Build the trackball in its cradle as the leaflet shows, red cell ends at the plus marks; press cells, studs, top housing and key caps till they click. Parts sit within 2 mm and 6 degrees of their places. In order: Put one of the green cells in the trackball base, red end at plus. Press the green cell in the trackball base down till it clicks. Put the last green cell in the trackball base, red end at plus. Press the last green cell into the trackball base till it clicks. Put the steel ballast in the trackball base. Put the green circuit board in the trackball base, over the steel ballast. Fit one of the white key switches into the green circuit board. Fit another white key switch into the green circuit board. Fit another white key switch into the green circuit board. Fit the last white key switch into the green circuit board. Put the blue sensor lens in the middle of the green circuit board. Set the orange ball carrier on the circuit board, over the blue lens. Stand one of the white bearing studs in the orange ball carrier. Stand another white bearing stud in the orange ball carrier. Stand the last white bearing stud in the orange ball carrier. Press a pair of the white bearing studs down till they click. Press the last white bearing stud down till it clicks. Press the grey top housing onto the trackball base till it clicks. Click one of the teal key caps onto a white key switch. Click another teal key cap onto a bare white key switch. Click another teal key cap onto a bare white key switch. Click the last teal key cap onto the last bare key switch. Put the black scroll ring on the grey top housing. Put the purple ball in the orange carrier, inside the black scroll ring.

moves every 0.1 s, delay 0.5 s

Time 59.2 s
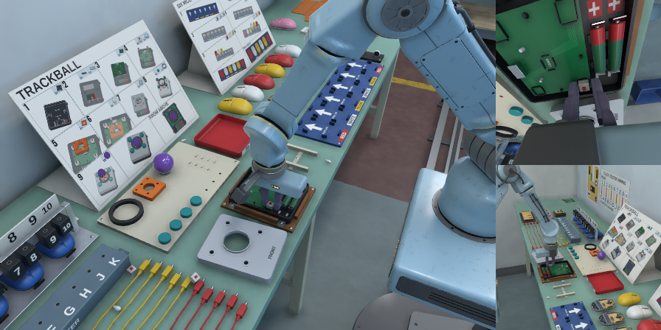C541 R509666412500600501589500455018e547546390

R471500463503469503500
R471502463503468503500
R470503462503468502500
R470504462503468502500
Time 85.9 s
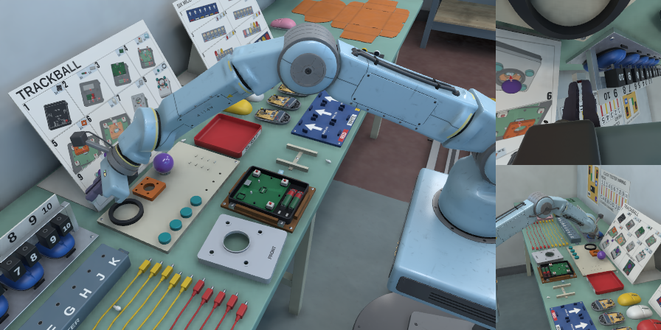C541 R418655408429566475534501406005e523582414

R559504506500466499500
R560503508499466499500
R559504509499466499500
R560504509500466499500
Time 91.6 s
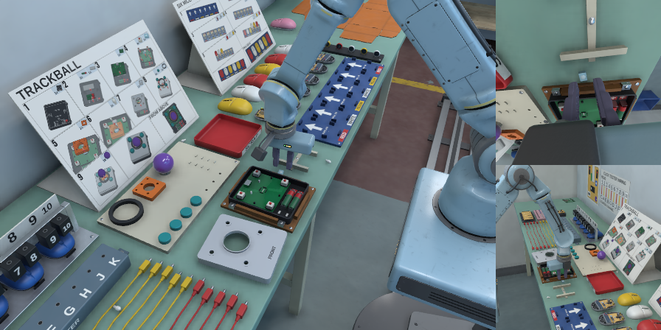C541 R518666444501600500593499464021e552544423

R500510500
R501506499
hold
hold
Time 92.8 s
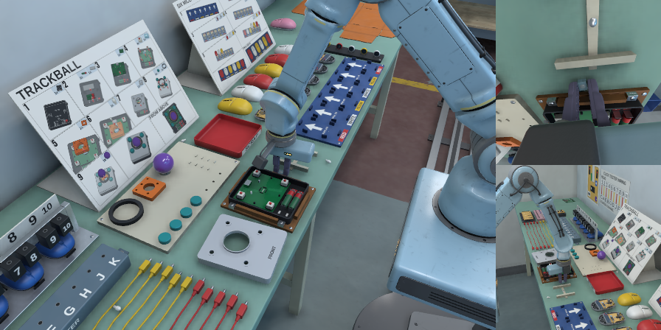C541 R518672444500600500594500465011e549547425

hold
R497487495500501500500
R493474488500502500500
R484472472500504500500
R475481459500506500500
R475494460501506500500
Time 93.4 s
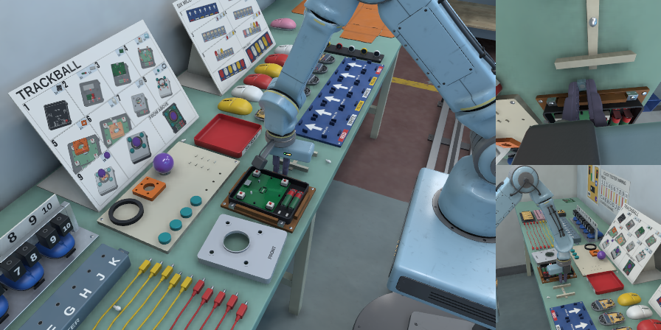C541 R518672443501600500593499465011e549547425

R482503469500504500500
R491506484
R497504495500501501500
R500503500
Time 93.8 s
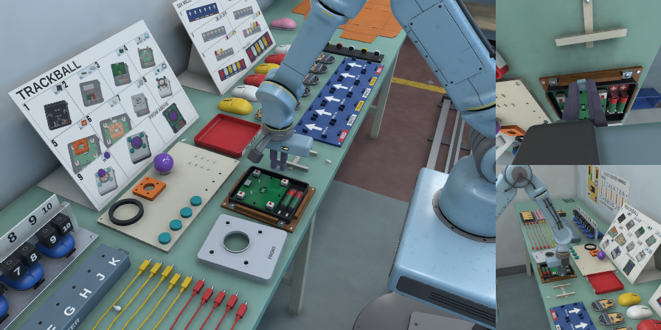C541 R514663437501600500592499461011e552542418

R500502500500500500500
hold
hold
hold
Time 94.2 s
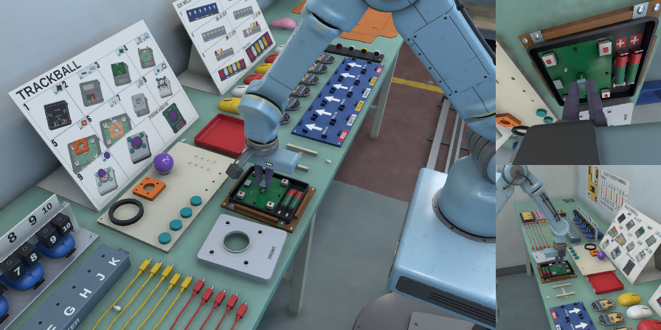C541 R506663424501600500590499456011e549544407

R500502500
R500503500
R500505500
R500505500
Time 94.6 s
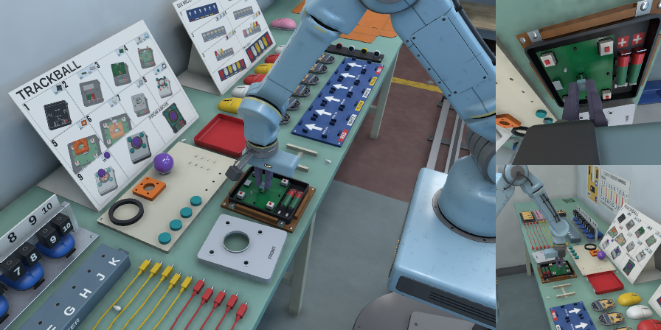C541 R506664424501600500589500455011e548544407

R500505500
R500505500
hold
hold
R500500501
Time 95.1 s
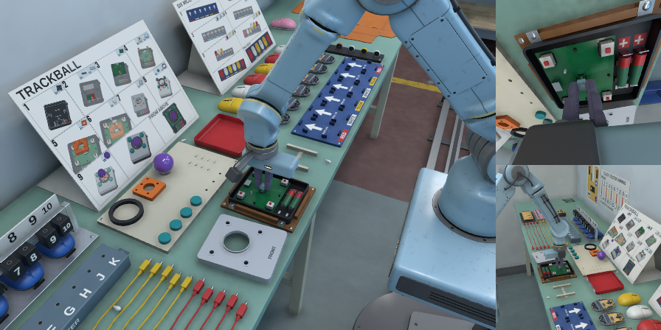C541 R506665424501600500589500455011e548545407

hold
hold
R500500500500500500510
R500500500500500500505
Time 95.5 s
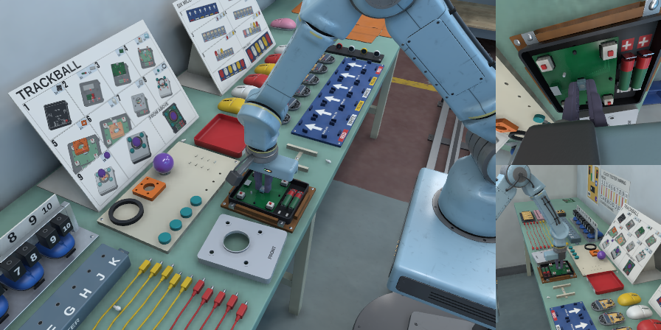C541 R506667424501600501589500455011e546546408

hold
hold
hold
hold
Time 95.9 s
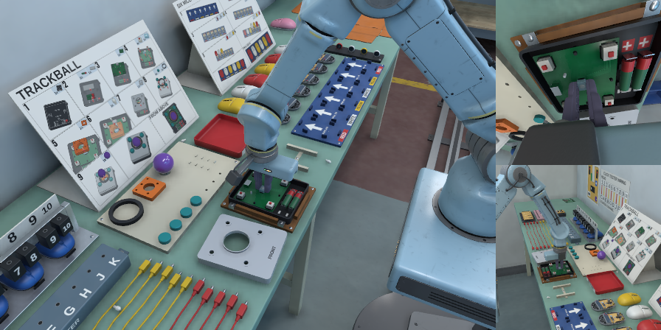C541 R506667424501600500589500455011e546546408

R499500500
R499499500
R499494500
R498488500500499500500
R490482500500494500500e508493502
R480481499500487500540
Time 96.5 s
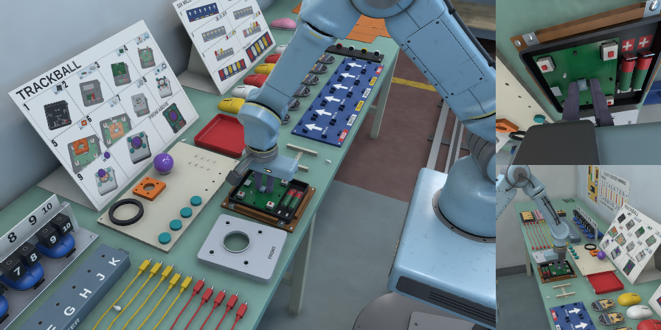C541 R506667424501600500589500455016e546546408

R466486498500477500540
R454493497500469500540
R448497498500466500533
R449499497500466500500
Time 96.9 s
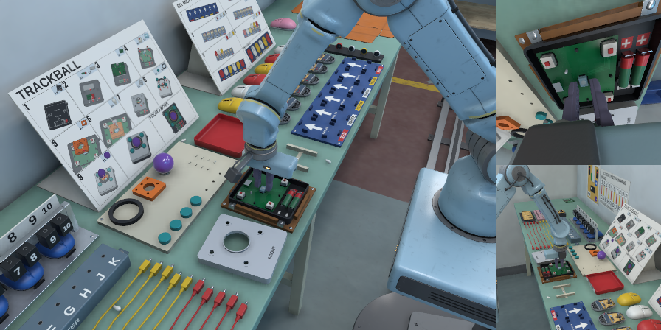C541 R506664424501600500590500456016e548545407

R449499497500466500500
R449500497500466500500
R448500497500466501500
R450500497500467501500
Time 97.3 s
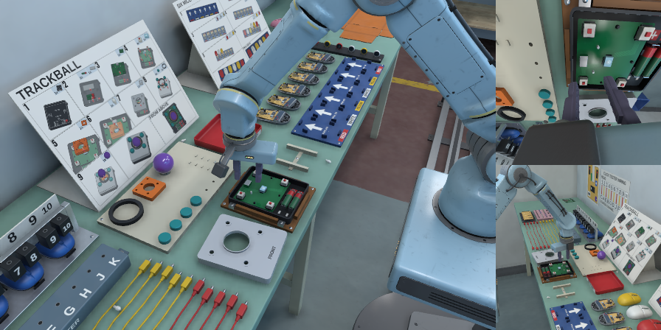C541 R492658423500600500599500487041e546547410

R455499497500470500500
R460500498500473500500
R465500497500477501500
R471500498500481501500
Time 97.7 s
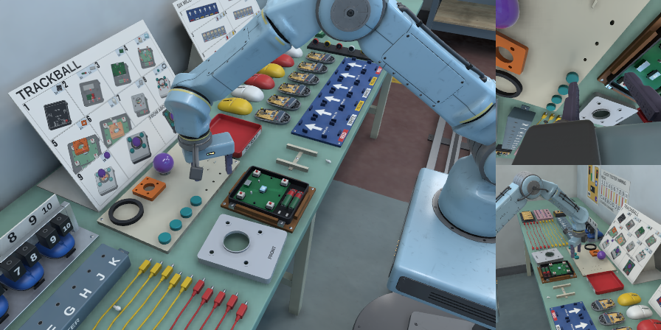C541 R469657422501600500593499538061e535560414

R475500498500484501500
R482501498500488500500
R492503499500494500500
R498503500
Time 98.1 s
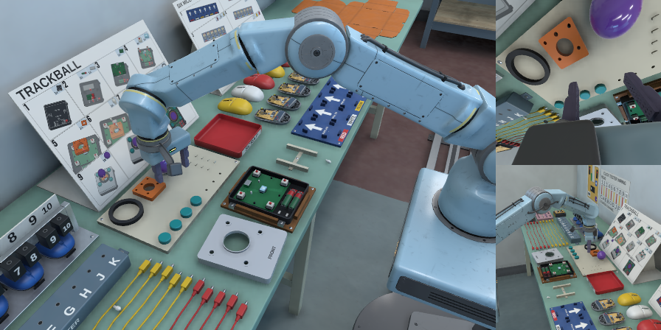C541 R449657421501600500566499575061e525578415

hold
hold
hold
hold
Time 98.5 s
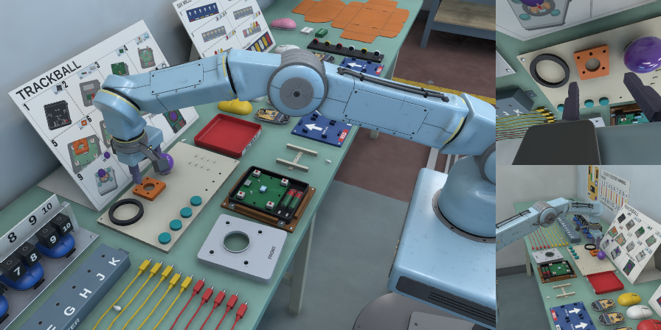C541 R439657420501600500546499589061e519595413

R500508500
R500516500
R500521500
R500521500
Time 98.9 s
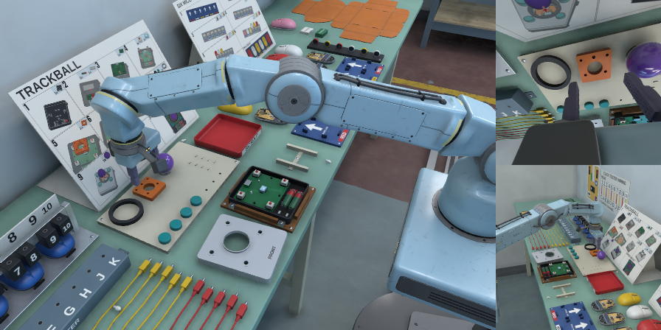C541 R438658420500600500545500589061e519596413

R500518500
R500513500
R500506501
R501502502
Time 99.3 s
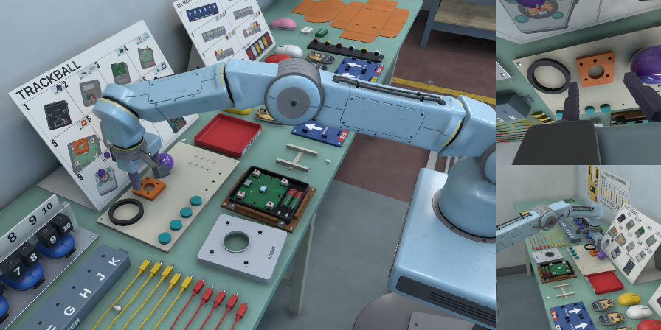C541 R438663420500600500545499590061e518597413

hold
hold
hold
R500500500499500500489
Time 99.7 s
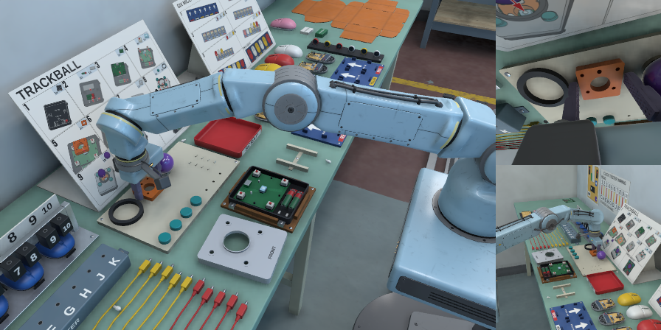C541 R438669420500600500545500589061e518601413

hold
R500501500500500500500
R500500500
hold
R500500500500500500492
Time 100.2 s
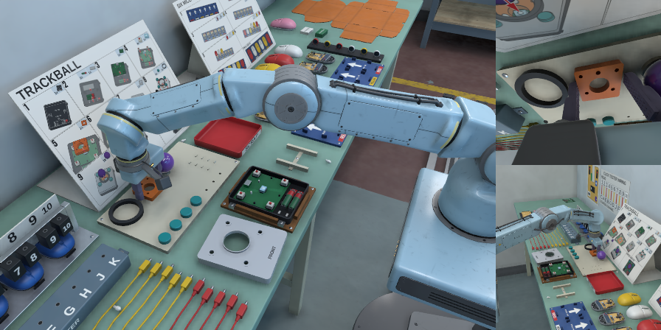C541 R439670420500600500545499589061e518601414

hold
hold
R500488500
R502476500
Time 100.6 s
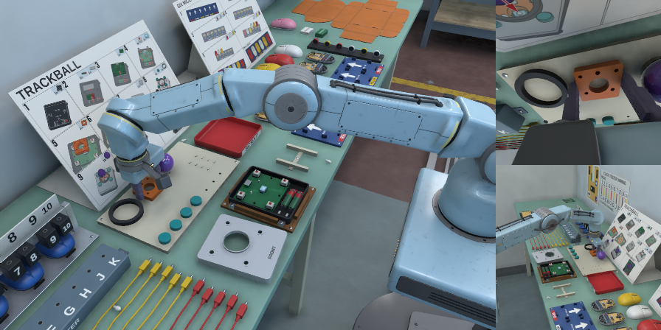C541 R439670421500600500545500589055e518601414

R511473500
R521480499
R526482499
R530486498
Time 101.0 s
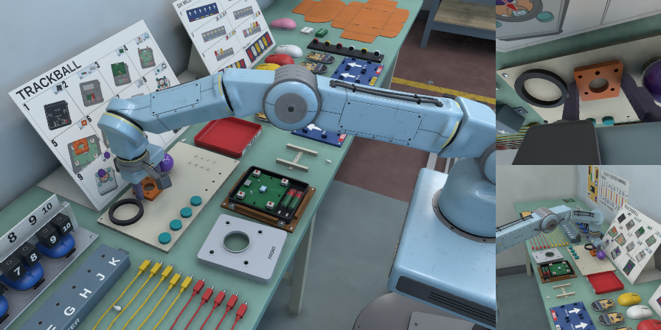C541 R439670421500600500545500589055e518601414

R536493498
R541499498e523460509
R546500497
R551501497
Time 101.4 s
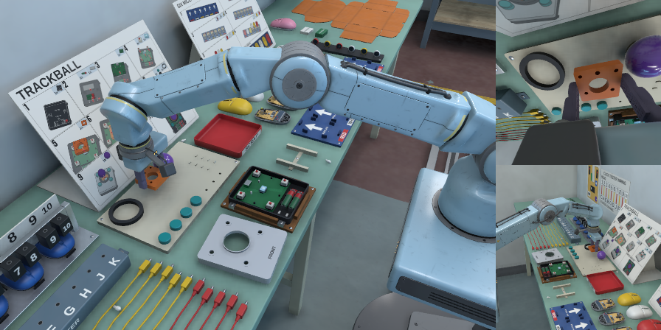C541 R443660421500600500545500589055e522587415

R556501496
R558501498
R559502497
R560503497
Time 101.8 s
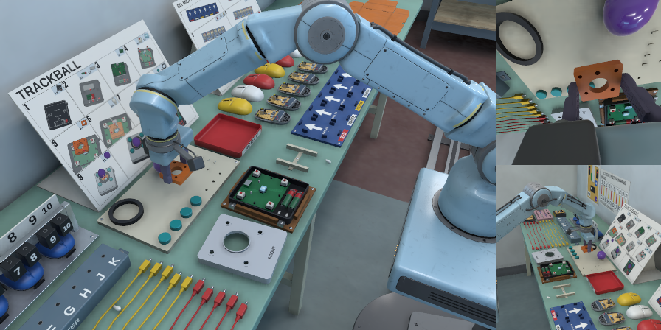C541 R458657420500600500545500589055e531568418

R550507498
R533513498
R516514498
R506509499
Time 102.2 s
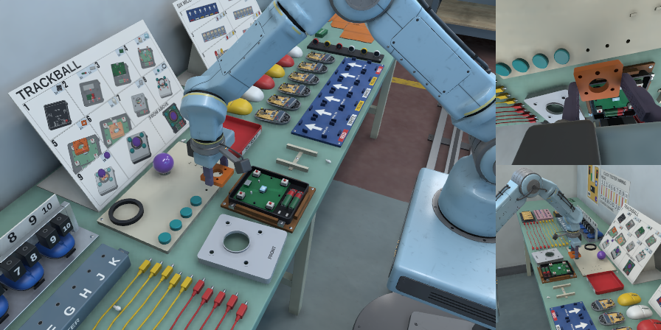C541 R482657418500600500545500589055e543552419

R502504500
R500503500
hold
hold
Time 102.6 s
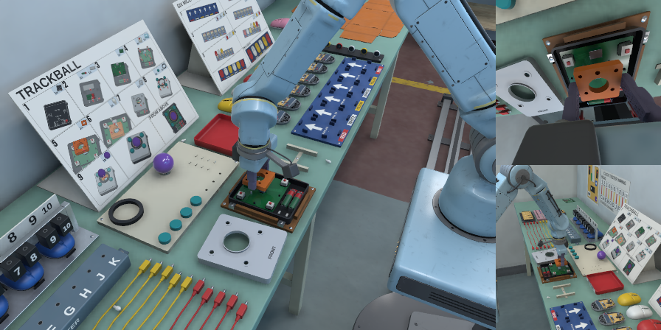C541 R503660417500600500545500589055e551543418

hold
hold
R499502500
R500504500
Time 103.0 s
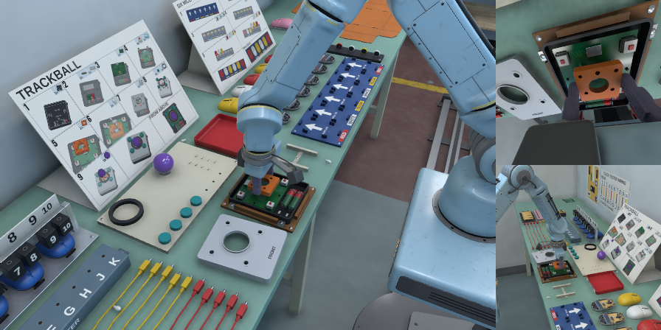C541 R504663417500600500545500589055e550544418

R500505500
R500505501499500500500
R500506501
R500506500
R500505499
R500503500
